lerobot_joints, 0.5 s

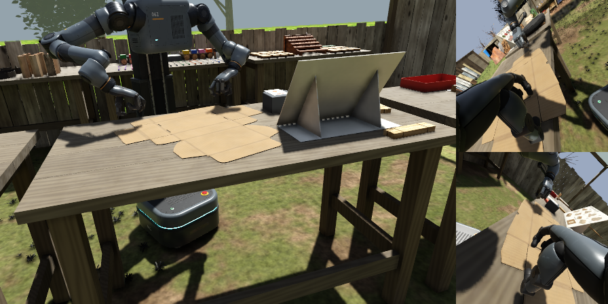R joints -34 63 14 124 101 -63 -66, 341 -342 903, 3 10 -99, 35 93 10, 30, tips 17 14 109, 27 78 110, 6 44 75, -13 40 67. L joints 5 40 -27 126 67 -73 -42, 406 78 907, 1 -11 -99, -5 99 -11, 31, tips 18 -14 109, 27 -78 110, 6 -44 75, -13 -40 67. Torso joints 730. Base. Camera 1544 -858 1249, -70 59 -39, 66 75 -4
{"right_j1.pos": -34.4, "right_j2.pos": 63.5, "right_j3.pos": 13.6, "right_j4.pos": 124.3, "right_j5.pos": 100.9, "right_j6.pos": -62.8, "right_j7.pos": -65.9, "right_grip.pos": 31, "right_thumb_x.pos": 17.2, "right_thumb_y.pos": 14.2, "right_thumb_z.pos": 108.7, "right_index_x.pos": 26.8, "right_index_y.pos": 78.2, "right_index_z.pos": 109.9, "right_middle_x.pos": 5.6, "right_middle_y.pos": 43.6, "right_middle_z.pos": 74.8, "right_ring_x.pos": -13.1, "right_ring_y.pos": 40.4, "right_ring_z.pos": 66.7, "left_j1.pos": 5.2, "left_j2.pos": 39.6, "left_j3.pos": -27.5, "left_j4.pos": 126.2, "left_j5.pos": 67.3, "left_j6.pos": -73.1, "left_j7.pos": -42.1, "left_grip.pos": 32, "left_thumb_x.pos": 17.5, "left_thumb_y.pos": -14.2, "left_thumb_z.pos": 109.2, "left_index_x.pos": 26.8, "left_index_y.pos": -78.4, "left_index_z.pos": 110.1, "left_middle_x.pos": 5.6, "left_middle_y.pos": -44.0, "left_middle_z.pos": 75.0, "left_ring_x.pos": -13.1, "left_ring_y.pos": -40.5, "left_ring_z.pos": 66.6, "t1.pos": 729.7, "forward.pos": 0.0, "left.pos": 0.0, "turn_left.pos": 0.0}

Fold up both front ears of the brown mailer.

{"right_j1.pos": -32.7, "right_j2.pos": 62.4, "right_j3.pos": 9.5, "right_j4.pos": 122.5, "right_j5.pos": 98.8, "right_j6.pos": -61.1, "right_j7.pos": -67.2, "right_grip.pos": 32, "right_thumb_x.pos": 17.3, "right_thumb_y.pos": 13.9, "right_thumb_z.pos": 108.7, "right_index_x.pos": 26.7, "right_index_y.pos": 78.4, "right_index_z.pos": 109.9, "right_middle_x.pos": 5.6, "right_middle_y.pos": 43.6, "right_middle_z.pos": 74.9, "right_ring_x.pos": -13.1, "right_ring_y.pos": 40.4, "right_ring_z.pos": 66.8, "left_j1.pos": 4.7, "left_j2.pos": 38.7, "left_j3.pos": -29.5, "left_j4.pos": 123.7, "left_j5.pos": 65.8, "left_j6.pos": -71.0, "left_j7.pos": -44.0, "left_grip.pos": 32, "left_thumb_x.pos": 17.6, "left_thumb_y.pos": -13.9, "left_thumb_z.pos": 109.2, "left_index_x.pos": 27.5, "left_index_y.pos": -78.5, "left_index_z.pos": 110.2, "left_middle_x.pos": 5.6, "left_middle_y.pos": -43.7, "left_middle_z.pos": 74.6, "left_ring_x.pos": -13.2, "left_ring_y.pos": -40.4, "left_ring_z.pos": 66.3, "t1.pos": 729.7, "forward.pos": 0.0, "left.pos": 0.0, "turn_left.pos": 0.0}
